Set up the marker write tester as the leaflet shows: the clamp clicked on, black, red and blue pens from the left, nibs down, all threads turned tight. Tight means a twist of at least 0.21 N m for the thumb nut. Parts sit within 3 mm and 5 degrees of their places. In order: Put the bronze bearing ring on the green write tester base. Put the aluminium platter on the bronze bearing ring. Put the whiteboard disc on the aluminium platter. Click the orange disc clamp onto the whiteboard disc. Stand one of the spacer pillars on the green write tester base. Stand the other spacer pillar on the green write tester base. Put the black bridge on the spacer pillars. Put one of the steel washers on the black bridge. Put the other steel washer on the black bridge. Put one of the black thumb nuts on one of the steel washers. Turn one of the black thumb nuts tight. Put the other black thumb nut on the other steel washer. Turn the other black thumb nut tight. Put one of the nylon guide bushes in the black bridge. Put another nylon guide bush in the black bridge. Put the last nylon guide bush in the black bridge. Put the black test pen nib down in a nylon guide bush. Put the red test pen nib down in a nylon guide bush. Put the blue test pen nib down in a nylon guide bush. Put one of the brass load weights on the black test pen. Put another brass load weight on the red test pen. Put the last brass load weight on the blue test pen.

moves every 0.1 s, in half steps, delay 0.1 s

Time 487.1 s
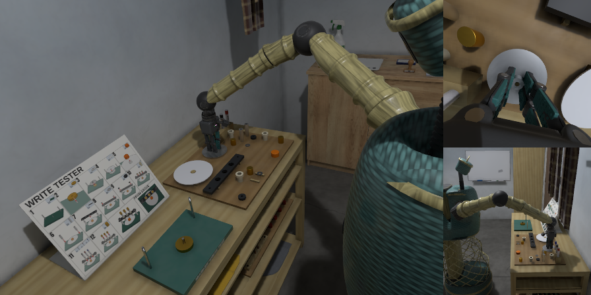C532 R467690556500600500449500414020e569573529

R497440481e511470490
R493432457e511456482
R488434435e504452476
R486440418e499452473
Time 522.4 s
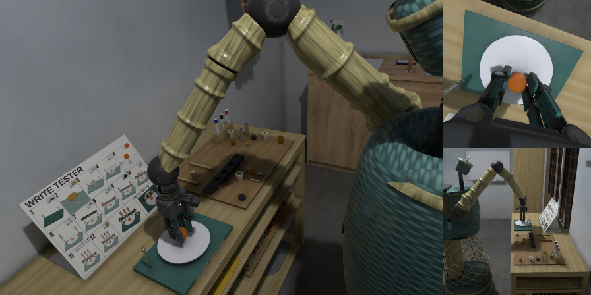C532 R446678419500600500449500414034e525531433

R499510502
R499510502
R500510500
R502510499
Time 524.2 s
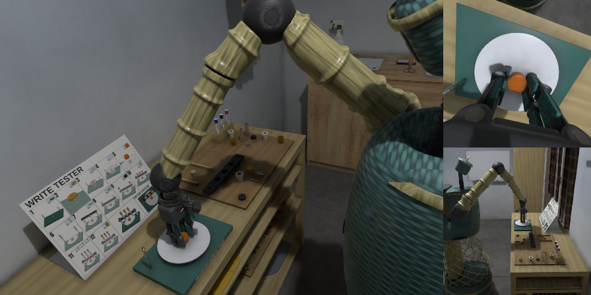C532 R446684420500600500449500414034e522535432

R500514500
R500508500
R500502500
hold
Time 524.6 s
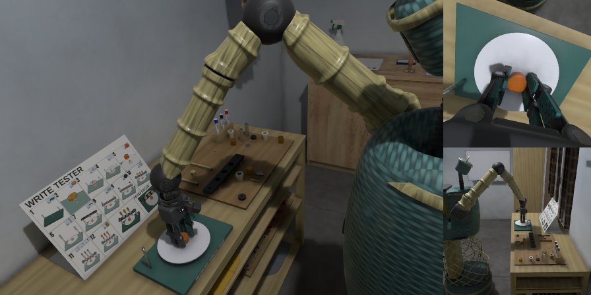C532 R446684420500600500449500414034e522535432

hold
hold
R500500500500500500511
hold
hold
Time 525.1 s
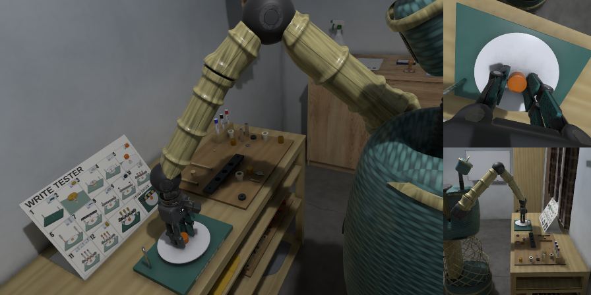C532 R446684420500600500449500414045e522535432

R501500498
hold
R500492500
R500480500
R501462502
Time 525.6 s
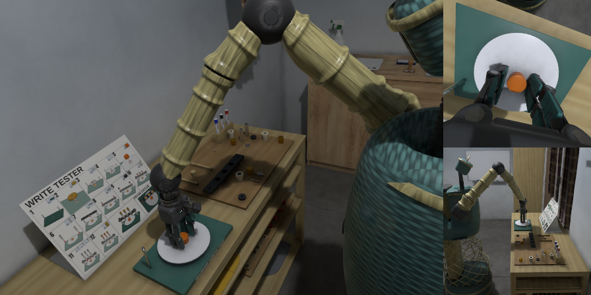C532 R446684419500600500449500414045e522534432

R504448507
R511438528
R517432552
R526440575
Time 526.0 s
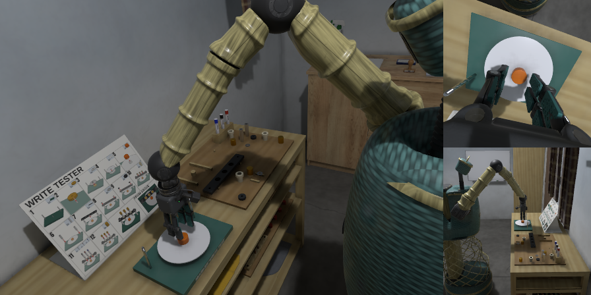C532 R447673422500600500449500414045e529528434

R530452589e552472563
R535466596e548480568
R535474602e545484564
R535482602e542490561
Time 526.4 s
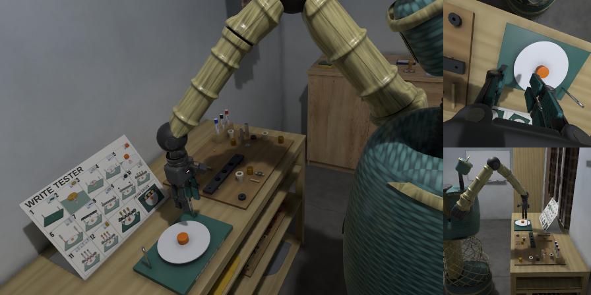C532 R454662443500600500449500414045e543521450

R538488601e541494558
R537492603e539496558
R537494603e537498557
R537498603e537502557
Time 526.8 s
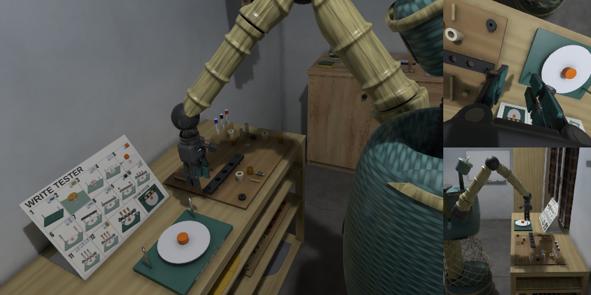C532 R462659465500600499449500414045e552520464

R535500602e537506555
R535500604e535508555
R537502603e535510555
R537504603e535512555
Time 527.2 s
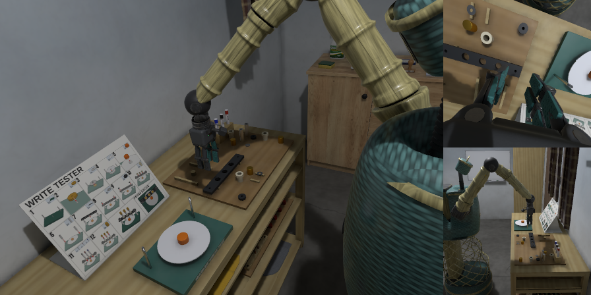C532 R470659488500600499449499414045e560522477

R537506603e534514552
R537506603502502499500e534516550
R536508600
R537508603
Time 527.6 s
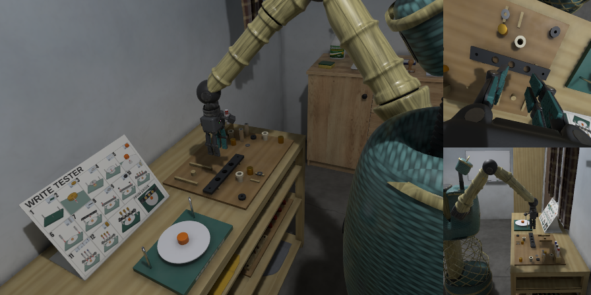C532 R478661510500600500448500414045e568526489

R537510603
R537510603
R538510601e534528550
R536510600
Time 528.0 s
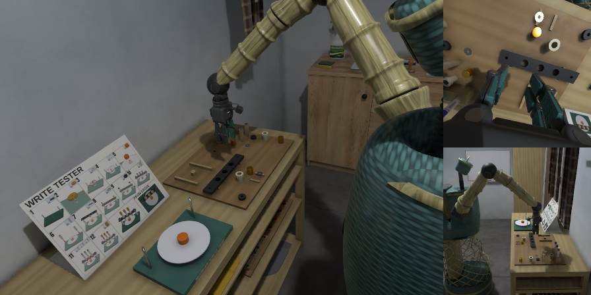C532 R485663530500600500448500414045e573530497

R537512603
R534512598
R535510594
R532510585e525530540
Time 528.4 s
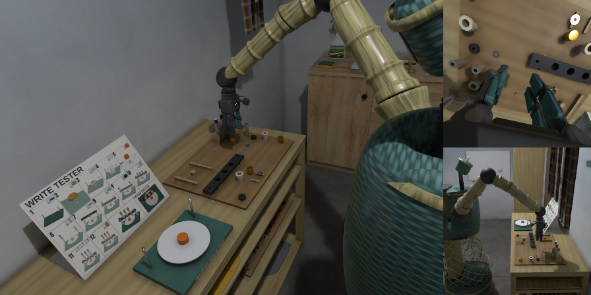C532 R494666554501600499448500414045e581539510

R527510571
R522510559
R516508548
R512506534
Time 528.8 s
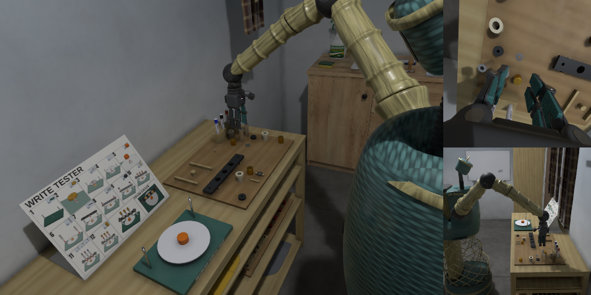C532 R499668568500600499448500414045e584543516

R508506523
R505504514
R503502505
R500500500
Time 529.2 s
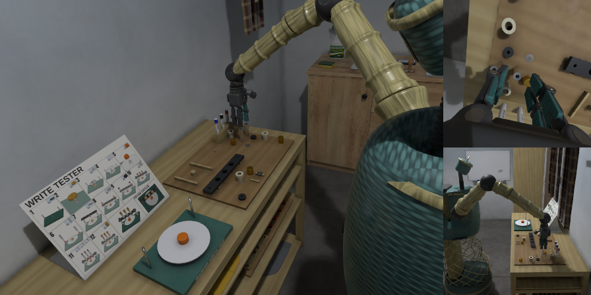C532 R501669574500600500448500414045e584546518

R499500498
hold
hold
hold
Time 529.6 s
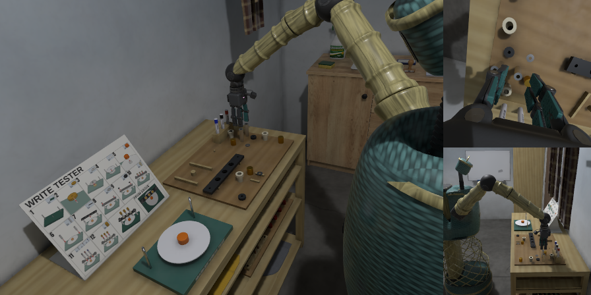C532 R501670574500600500448500414045e584546518

hold
hold
R501498498
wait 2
R499498498
hold
R499502498500500500489
R499508498
R499520498
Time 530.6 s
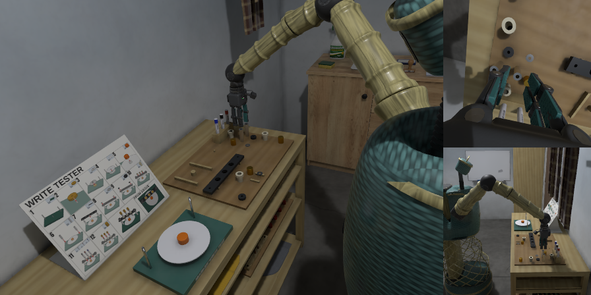C532 R501670574500600500448500414034e584546518

R497534497
R498542499
R498540499
R501532498e497518512
